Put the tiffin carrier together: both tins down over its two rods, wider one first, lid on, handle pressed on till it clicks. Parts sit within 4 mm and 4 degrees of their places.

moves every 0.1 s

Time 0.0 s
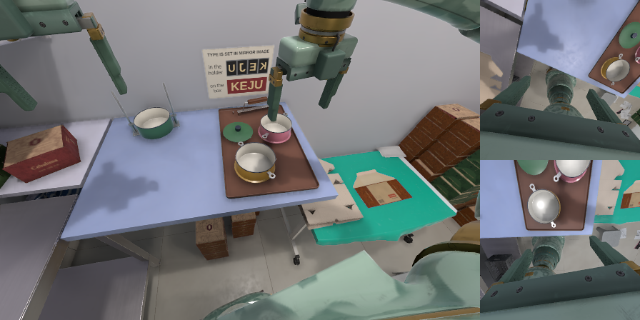C551 R529556325500600500594500535110e597517311 L438537307501600500594499535110e396495251 E479550

hold
B501499497
B504497489
R501500500 L501500500 B507495477
B511493465
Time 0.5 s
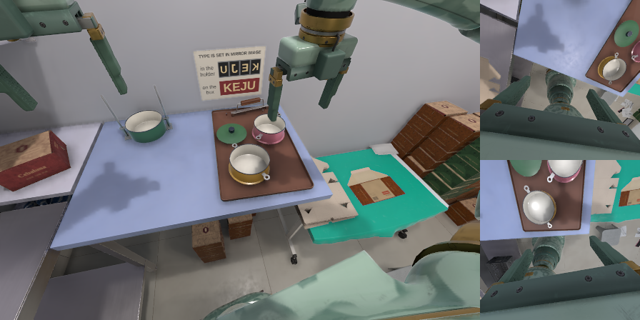C551 R529556325501600500594499535110e596517312 L438537307501600500594499535110e395495249 E479550

B514490455
B517487446
B519485437
L501499500 B521484430
B522482426
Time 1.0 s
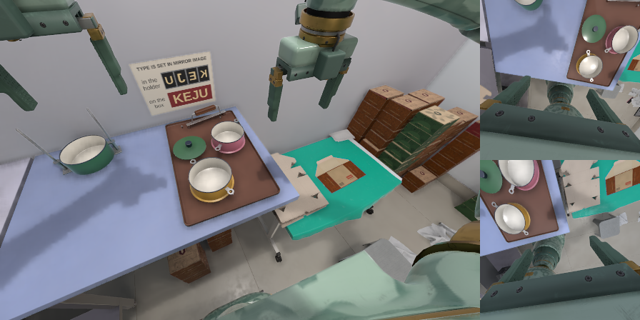C551 R529556325500600500594500535110e594517312 L438537307501600500594499535110e394495246 E479550

B523481423
B524481421
B524482422
B523482424
B522483427
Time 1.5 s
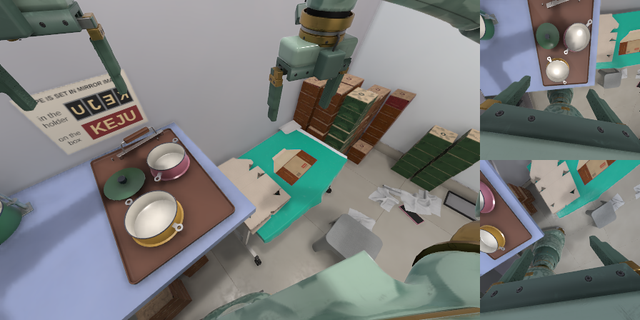C551 R529556325500600500594500535110e594517312 L438537307501600500594499535110e395495246 E479550

B520484433
B518486440
B516488449
B513490458
B510493469
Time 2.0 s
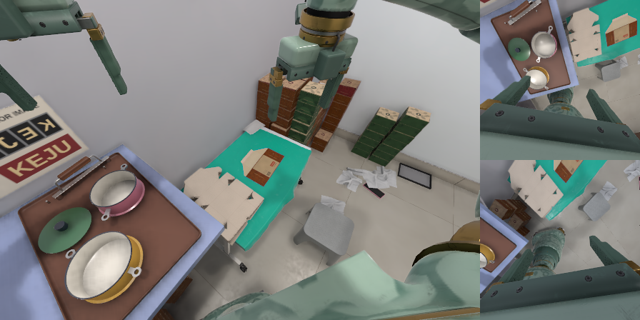C551 R529556325500600500594500535110e596517311 L438537307501600500594499535110e395495248 E479550

B506496481
hold
hold
hold
hold
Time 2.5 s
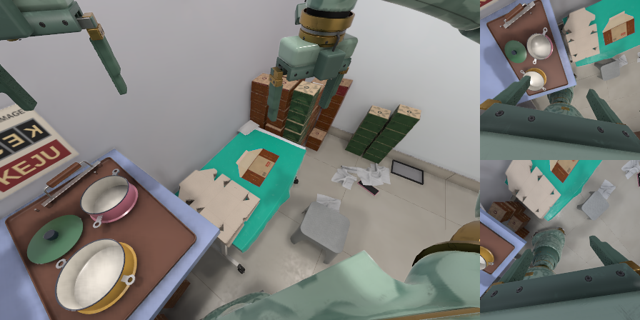C551 R529556325500600500594500535110e597517311 L438537307501600500594499535110e396495251 E479550

hold
hold
hold
E502500
E515497
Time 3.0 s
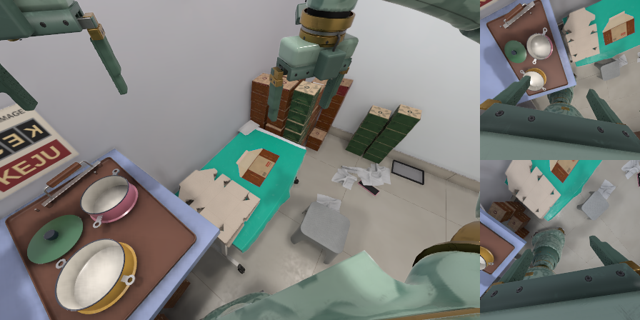C551 R530556324500600500594500534110e598517310 L438537307501600500594499534110e396495251 E480550

E540491
E572483
E604476
E630470
E646466
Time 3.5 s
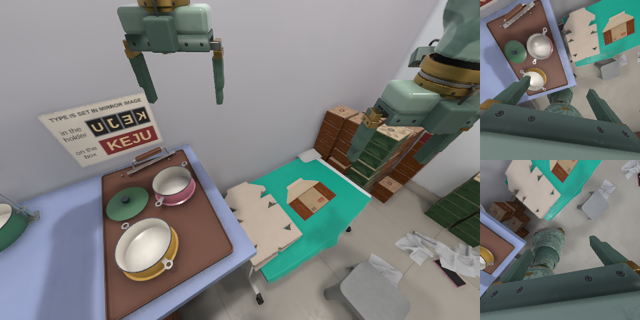C544 R570558298500600500599500488110e624520255 L481539325501600500599499488110e418498294 E507544

E652465
E648466
E633469
E609475
E576482
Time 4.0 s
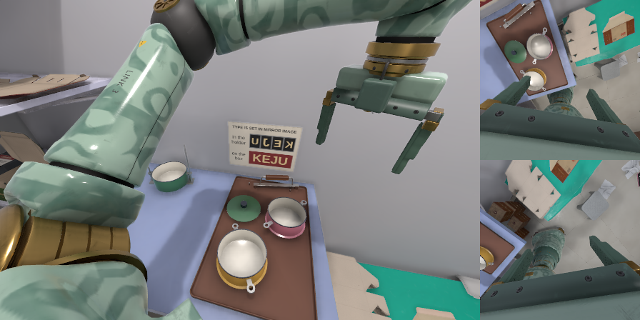C535 R600562231500600500567500425110e612524163 L551544310500600499566499425110e483502329 E548534

hold
hold
hold
hold
hold
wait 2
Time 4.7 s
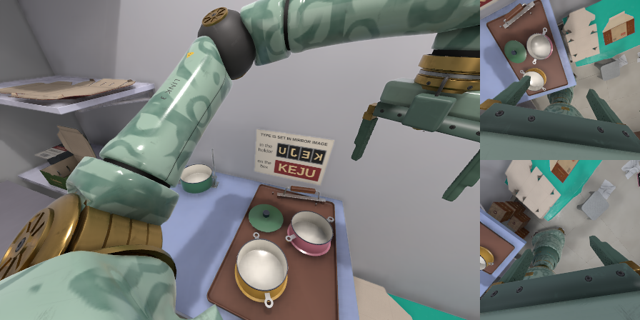C533 R600563221500600500559500419110e605525152 L559544304500600499559499419110e493502330 E554533

L495507499500499500460
L489515498500498500460
L482526497500497500460
L477534495500496500464
L473540495500495500500
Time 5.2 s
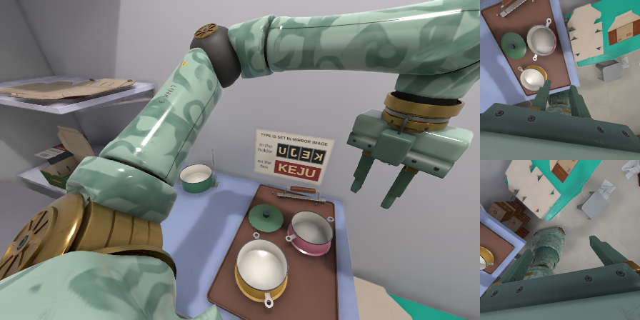C533 R600563221500600500559500419110e605525152 L551557303500600500563499422036e489506335 E554533

L471543494500494500500
L471543494500494501500
L471543494500494501500
L471543494499495500500
L471543495499495500500
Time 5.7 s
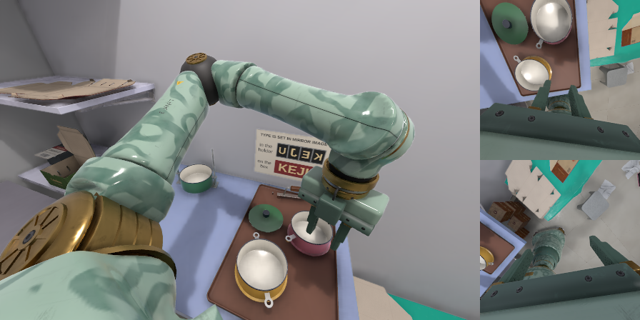C533 R600563221500600500559500419110e605525152 L536581299500600499571499429036e480517343 E554533

L472543495500494500500e489526512
L473543495500494501500
L477542495500496501500
L482539496500497500500
L489530498
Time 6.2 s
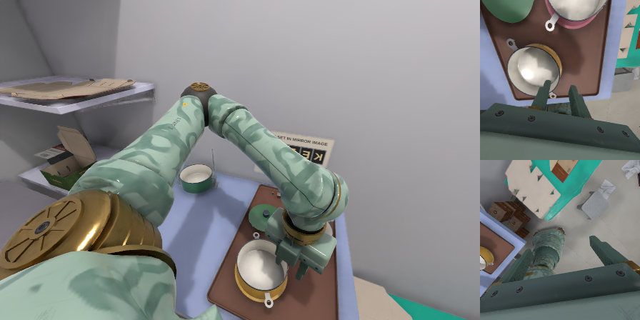C533 R600563221500600500559500419110e605525152 L524603297499600499577500436036e477530348 E554533

L495520499500499500500
L498510499
hold
L500500500
hold
L500501500
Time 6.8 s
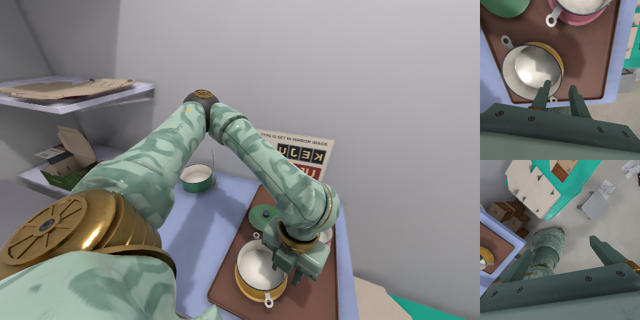C533 R600563221500600500559500419110e605525152 L523607297499600500577500436036e477534348 E554533

L500507500
L500514499
L500521499500500499500
L501524500
L500521500
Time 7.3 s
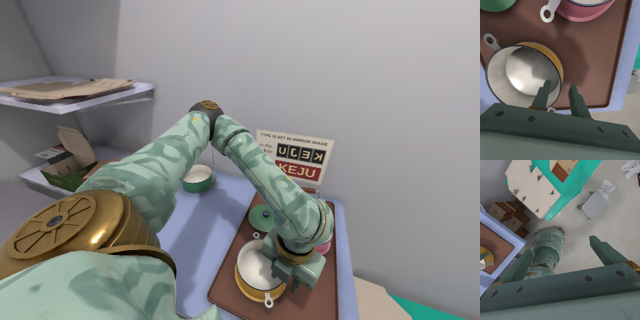C533 R600563221500600500559500419110e605525152 L523617297500600500577500436036e479540349 E554533

L499516499
L500509500
hold
hold
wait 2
L499499499499500500464
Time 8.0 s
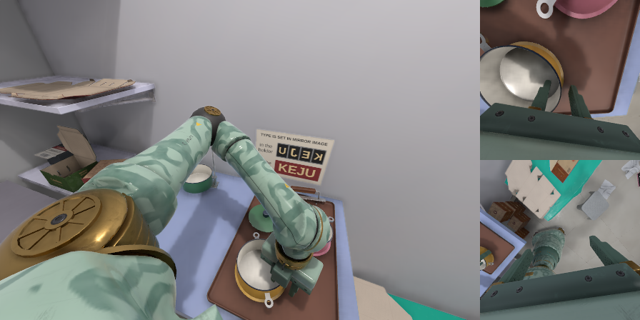C533 R600563221500600500559500419110e605525152 L523621297500600500577500436036e479543349 E554533

hold
L500500500500500500500
L500500500
L500498500
L500491500
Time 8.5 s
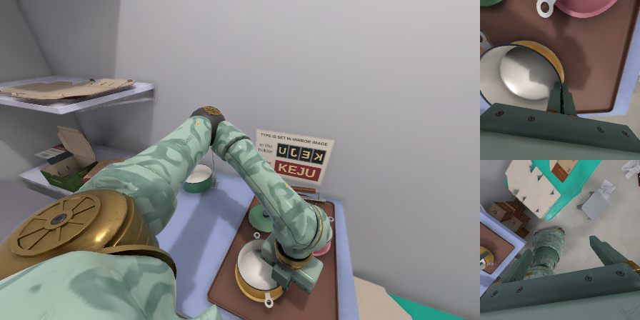C533 R600563221500600500559500419110e605525152 L523620297500600499577500436003e479543349 E554533

L500480500
L499467500
L499459500
L500464500
L500475500
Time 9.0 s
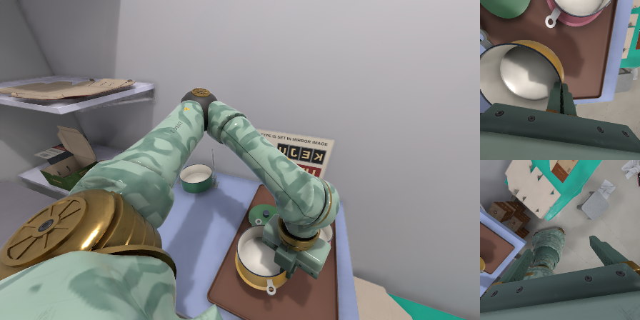C533 R600563221500600500559500419110e605525152 L523605297501600499577499436003e476532348 E554533

L499487500
L499494500
hold
L500499499501500501500
hold
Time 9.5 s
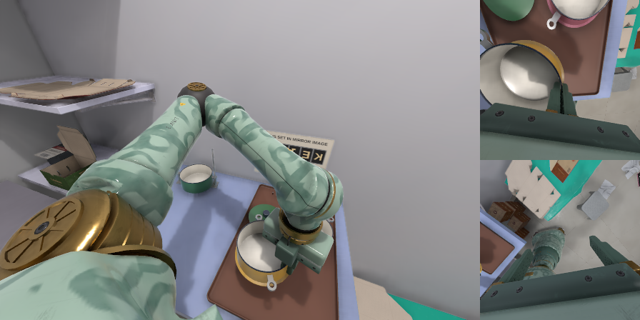C533 R600563221500600500559500419110e605525152 L523602297501600499577499436003e475530348 E554533

hold
L493495507501504501500
L486491515501510501500
L477486525500516500500
L470483533500521501500
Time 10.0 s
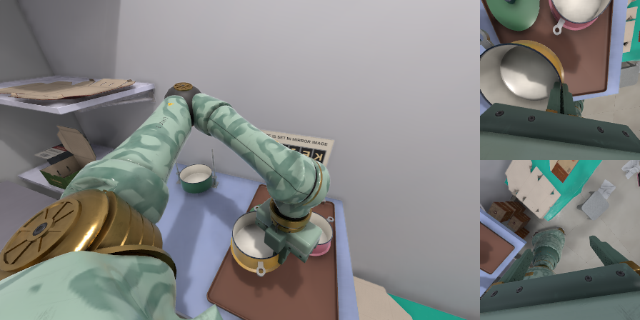C533 R600563221500600500559500419110e605525152 L518599303500600499567499426003e464531349 E554533

L465480537501524501500
L464479539501525501500
L465479539501525501500
L464479540501525501500
L464479540501526501500
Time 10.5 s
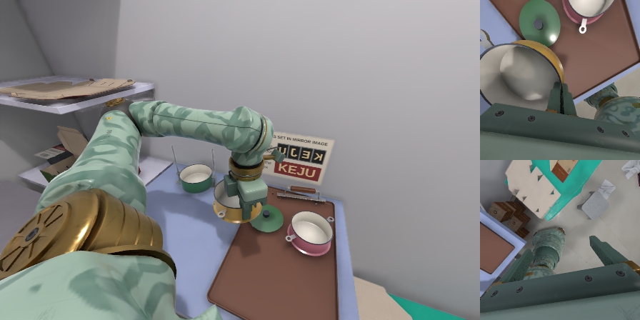C533 R600563221500600500559500419110e605525152 L499588323501600499527498404003e430539344 E554533

L464479540501526501500
L464479540502526501500
L464479540502525501500
L465478541502525501500
L465479541501526501500
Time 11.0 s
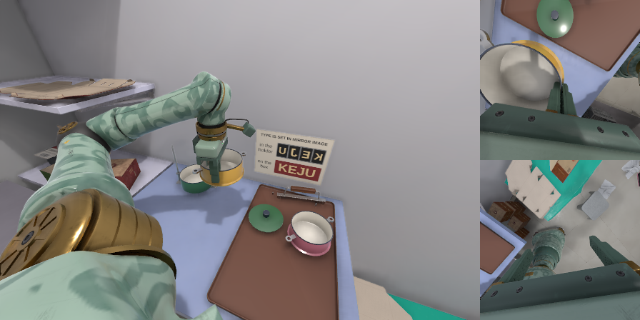C533 R600563221500600500559500419110e605525152 L480578344500600499480499402003e414547334 E554533

Re499500500 L464481540501525501500e486501488
L464483541502524500500e487497490
Re499498500 L463486541502522500500e490495491
L463489542501520500500e492495492
L463494542501518500500e496496496
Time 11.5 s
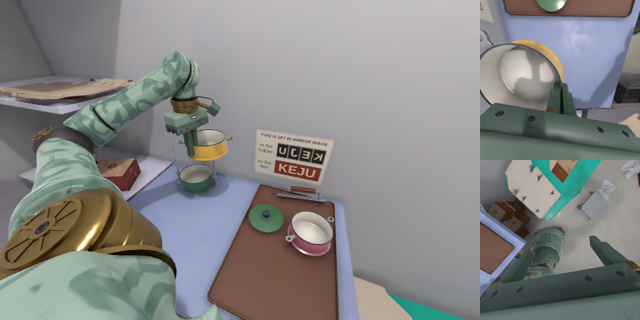C533 R600563221500600500559500419110e605524152 L462571364500600499443499418003e408546329 E554533

L463496543502517500500e498495497
L464498541502516500500e501495501
L467498537502514500500e503496502
L475498528502510500500e504496504
L484498519502507500500e503497502
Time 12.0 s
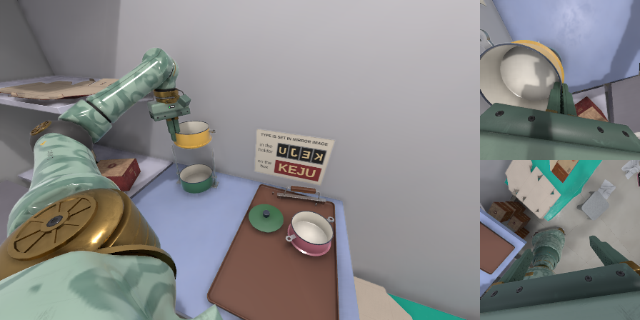C534 R600563221500600500559500419110e605524151 L442570385500600499421500439003e408544329 E554533

L492498510501504500500
hold
hold
hold
L501498500501500499500
